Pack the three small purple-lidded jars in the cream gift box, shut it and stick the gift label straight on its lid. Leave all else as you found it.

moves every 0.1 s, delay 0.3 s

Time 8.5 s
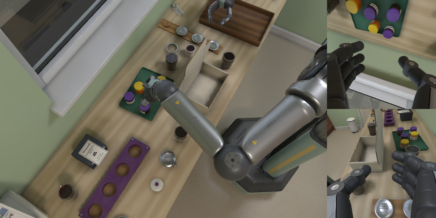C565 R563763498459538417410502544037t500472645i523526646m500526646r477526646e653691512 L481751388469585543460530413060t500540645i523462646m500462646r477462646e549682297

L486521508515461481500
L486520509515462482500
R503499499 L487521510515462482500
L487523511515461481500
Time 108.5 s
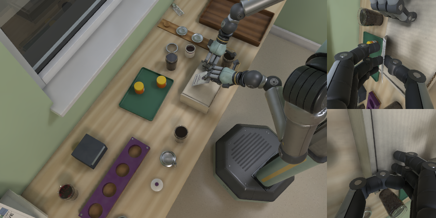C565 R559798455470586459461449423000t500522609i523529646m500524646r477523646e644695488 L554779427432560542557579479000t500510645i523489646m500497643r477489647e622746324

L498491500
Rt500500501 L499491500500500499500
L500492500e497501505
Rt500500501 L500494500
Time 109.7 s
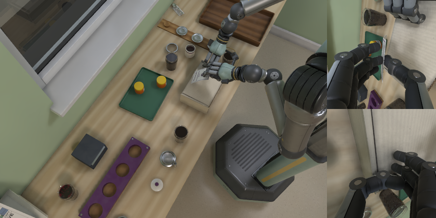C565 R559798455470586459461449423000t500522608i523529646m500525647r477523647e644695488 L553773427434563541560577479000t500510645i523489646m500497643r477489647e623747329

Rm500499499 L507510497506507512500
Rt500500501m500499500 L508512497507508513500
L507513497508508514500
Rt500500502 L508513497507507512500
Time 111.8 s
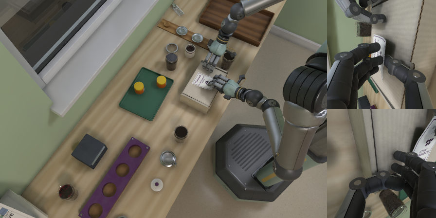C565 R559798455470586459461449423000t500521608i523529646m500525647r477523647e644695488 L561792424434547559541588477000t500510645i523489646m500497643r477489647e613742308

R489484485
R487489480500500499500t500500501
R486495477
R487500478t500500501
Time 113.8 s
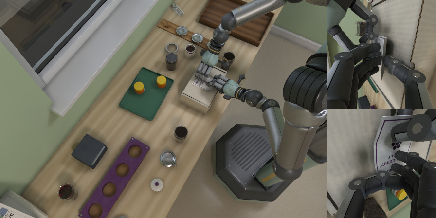C565 R548798439472586457460449424000t500521609i523531646m500525647r477525647e633697478 L561792424434547559541588477000t500511645i523489646m500496644r477489647e613742308

Lt500500499m500498500
L502498499t500501499i500496500m500496501r500496500
L505499497t500504499i500495500m500493502r500495500
Rm500498499 L508499495t500503498i500497500m500492502r500497500
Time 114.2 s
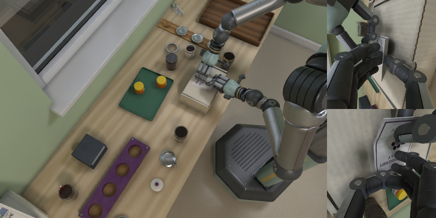C565 R548798439472586457460449424000t500522609i523531646m500525647r477525647e633697478 L561791424434546559541588477001t500514646i523488646m500496643r477488647e613742308

Rt500500501 L510499494i500499500m500493502
L513498493t500498497m500495502
Rt500500502m500500501 L513498493t500497497
Rr500496500 L513499493t500496497
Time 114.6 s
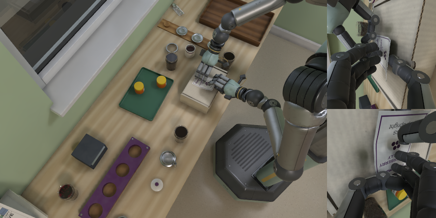C565 R548798439472586457460449424000t500522608i523531646m500525646r477525647e633697478 L562791423434546559541588477013t500520647i523484646m500490645r477484647e613742308

R501504501t500500499m500497502r500497500 L513499493m500499500
R501504501501501499500m500495501 L513499494t500495498
Rm500492500 L508499496500500500500
Rm500489498
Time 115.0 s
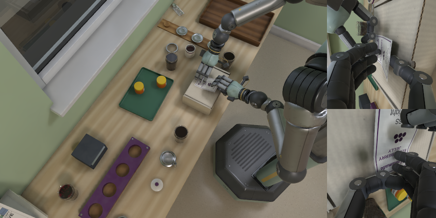C565 R549799438472586457460449424000t500521610i523529646m500527647r477526647e633697478 L565791421433546559541588477018t500521645i523484646m500485646r477484647e616741306

Rm500488497
Lt500498500
Rt500500501r500498500
hold
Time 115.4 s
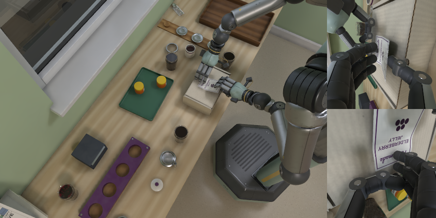C565 R548798438472586457460448424000t500522608i523528646m500528648r477526647e633697478 L569790420434546559541588477015t500517644i523484646m500484646r477484647e617740305

Rt500500502m500490498 Lt500500501
Rt500500502 L501500500
Rt500500501 Lt500501501
Rt500500499
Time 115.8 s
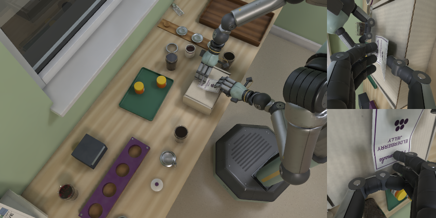C565 R548798438471586457460448424000t500522609i523528646m500527648r477525647e633697478 L569791420434546559541588477014t500516644i523484646m500484646r477484647e617740305

Rt500500497
Rt500500498
Lt500501500
Li500505500m500506500r500505500
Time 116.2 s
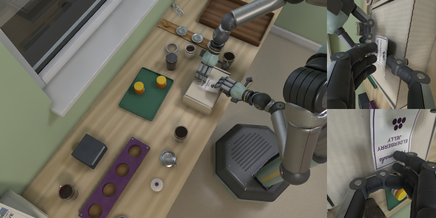C565 R548798438471586457460448424000t500521610i523528646m500527648r477525647e633697478 L569791420434546559541588477014t500517645i523484646m500484646r477484647e617740305

Lt500489499m500508499
Rt500500501 Lt500491500m500508498
Lt500492502m500507498
Rt500500502 Lt500492501
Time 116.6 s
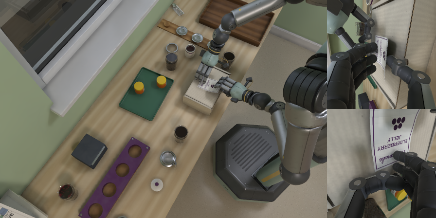C565 R548798438471586457460448424000t500522608i523528646m500527648r477525647e633697478 L569791420434546559541588477014t500517645i523485647m500485646r477485647e617740305

Rt500500502 Lt500491499m500504499
Rt500500501 Lt500491497m500508497
Rt500500499 Lt500493495m500511496
Rt500500498 Lt500496494m500512495
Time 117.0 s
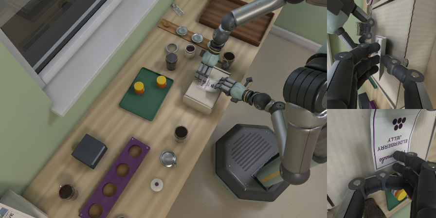C565 R548798438471586457460448424000t500522609i523528646m500527648r477525647e633697478 L569791420434546559541588477000t500508646i523489646m500492646r477489647e617740305

Lt500501496
Lt500503496m500511495
hold
hold
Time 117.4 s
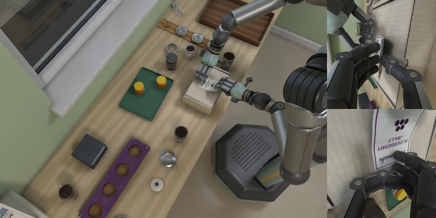C565 R548798438471586457460448424000t500522609i523528646m500527648r477525647e633697478 L569791420434546559541588477000t500507645i523489646m500492646r477489647e617740305

R503499502t500500501 Lt500495501m500498501
R504493502 Lt500493502m500495502
R507489505502500500500t500500502m500490498 L502499499m500494502
R510488509r500499500 Lm500496501
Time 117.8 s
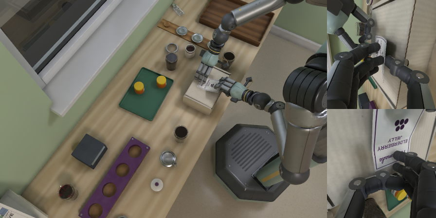C565 R548798438471586457460448424000t500522608i523528646m500527648r477525647e633697478 L569791420434546559541588477000t500513643i523489646m500498643r477489647e617740305

R515491515501500501500t500500501 Lt500496500m500500499
R519495520t500500498 Lt500496500m500505498
R519498522500500501500e517494516
R517501520500500501500
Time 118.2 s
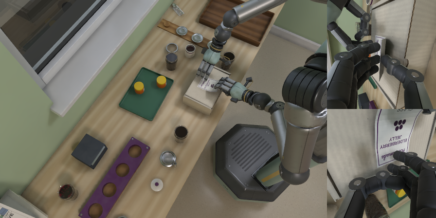C565 R551795441472587459460450423000t500521609i523528646m500517646r477524647e636695482 L569791420434546559541588477000t500508645i523489646m500491646r477489647e617740305

R513506514 Lt500497500m500508497
R510510509 L500499501t500496500m500510496
R507510504 L497494502499500498500t500495500m500511496
R505509502t500500501 L493489504498500497500m500511495
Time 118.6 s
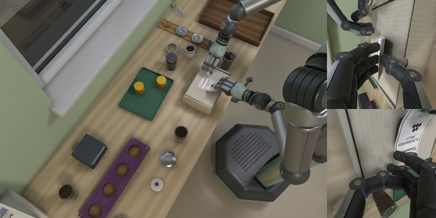C565 R558794450470586459460450423000t500521608i523528646m500517646r477523647e643693489 L569791420434546559541588477000t500506646i523489646m500491646r477489647e617739304

R503505501 L489486506498500496500
Rt500500502 L487484507497500495500m500511495e491505506
L488483507497500494500
Rt500500502 L491485506497500494500
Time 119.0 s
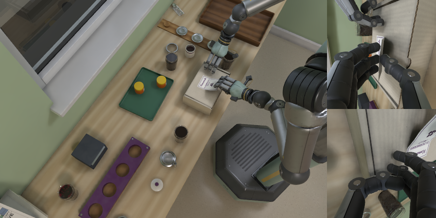C565 R561798453470586459461450423000t500521608i523528646m500518646r477523647e646694490 L568788421435549558543587476000t500505647i523489646m500492646r477489647e617740305

Rm500497500 L493486504497500496500
Rt500500499 L494488502498500498500
L495489502499500498500
L496489502
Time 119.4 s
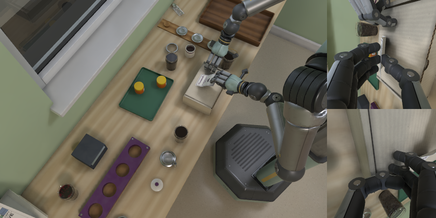C565 R561798453470586459461449423000t500521610i523528646m500520646r477523647e646695490 L563782424439556556550582472000t500506648i523489646m500493646r477489647e614742308

L497489502
L498490501
L498490501501500501500
Rt500500501 L499492500502499503500
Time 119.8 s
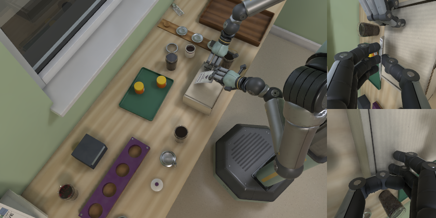C565 R561798453470586459461449423000t500521609i523528646m500520646r477523647e646695490 L560777425441559555553580470000t500506648i523489646m500493646r477489647e614743310

L500500499503499506500
Rt500501502 L502508498505500509500
Rt500501501 L503513497507500512500
Rt500500499 L503515497508500513500
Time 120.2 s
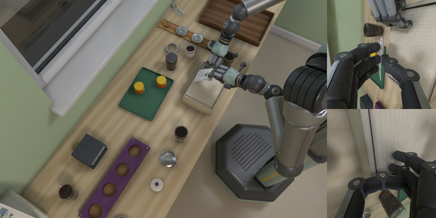C565 R561798453470586459461449423000t500521609i523528646m500520646r477523647e646695490 L559773425440557556551581472000t500506648i523489646m500493646r477489647e615743311

L504516497507501512500
L505517497506501510500
L505517497504500506500
L505516497
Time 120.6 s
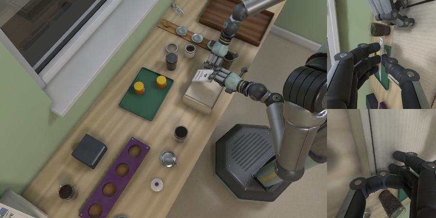C565 R561798453470586459461449423000t500522610i523528646m500520646r477523647e646695490 L560778425431542560537590479000t500506648i523489646m500493646r477489647e614741307

L504515497499500498500
Rt500500501 L504513497497500495500
L505511496496500493500
Rt500500502 L505509497495500493500
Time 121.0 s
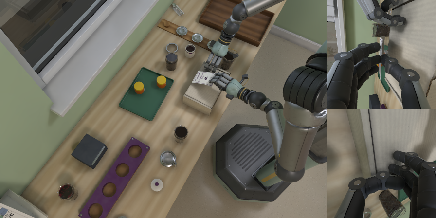C565 R561798453470586459461449423000t500522609i523528646m500520646r477523647e646695490 L562785424428531562528595485000t500506648i523489646m500493646r477489647e614741307

L504507497496500494500
L503505498497500495500
Rt500500498 L502502499498500497500
hold
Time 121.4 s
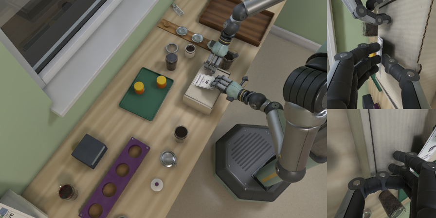C565 R561798453470586459461449423000t500522610i523528646m500520646r477523647e646695490 L564791422431541560536591480000t500506648i523489646m500493646r477489647e615741307

hold
hold
L502499498
Rt500500501 L503498497500501500500
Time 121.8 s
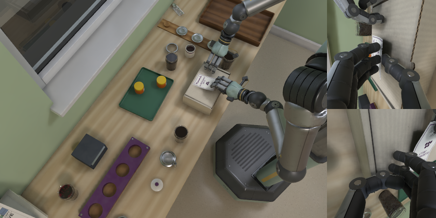C565 R561798453470586459461449423000t500521609i523528646m500520646r477523647e646695490 L564792422433546559541588477000t500506648i523489646m500493646r477489647e615741307

L504499496500502500500
R501503498t500500501 L504500496
R500497498t500500502
R499491496 L501500500
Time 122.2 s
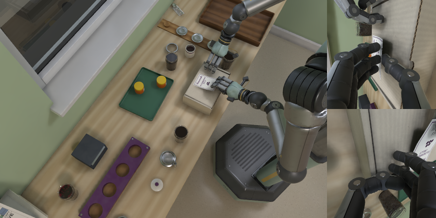C565 R561798453470586459461449423000t500522609i523528646m500520646r477523647e646695490 L565792421434546559540588477000t500506648i523489646m500493646r477489647e615741306

R495486492 L500500500
R491485488t500500498 L501500499
R488489483
R487494479
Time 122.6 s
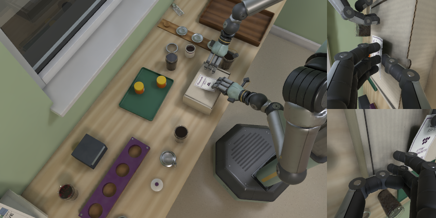C565 R560796452470586459460450423000t500521610i523528646m500518646r477523647e646694490 L566792421435546560540588476000t500506648i523489646m500493646r477489647e615740305

R487498479
R488501480
R490503483t500501500
R493503486t500500501
